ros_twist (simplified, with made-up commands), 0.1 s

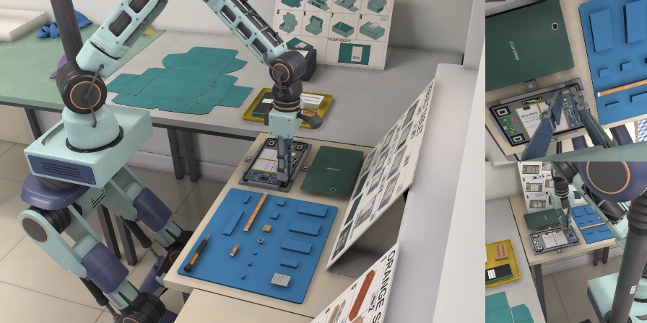R 505 116 818, -5 -5 -100, 1 -100 5, 20. Base. Camera 889 -959 1642, -35 75 -57, 93 37 -8

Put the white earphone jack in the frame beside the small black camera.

twist: {linear: {x: 0.000, y: 0.000, z: 0.000}, angular: {x: 0.00, y: 0.00, z: 0.00}}
gripper: {position: 0.000}
cmd_vel: {linear: {x: 0.000, y: 0.000}, angular: {z: 0.00}}
